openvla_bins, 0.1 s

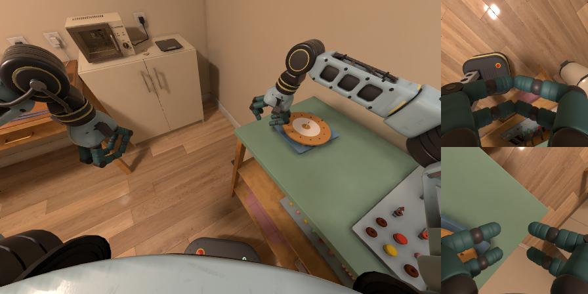R 158 -96 532, -19 53 82, -91 -42 6, 29, tips 19 -23 109, 19 23 109, -19 23 109, -19 -23 109. L -283 20 404, 0 61 80, 28 -76 58, 0, tips 19 6 109, 19 -7 108, -19 -6 109, -19 7 109. Base. Camera 455, 0 -60 -80

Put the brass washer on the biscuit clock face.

148 135 122 128 125 122 66 128 128 128 128 128 128 128 128 128 128 128 128 128 128 128 128 128 128 0 128 128 128 128 128 128 128 128 128 128 128 128 128 128 128
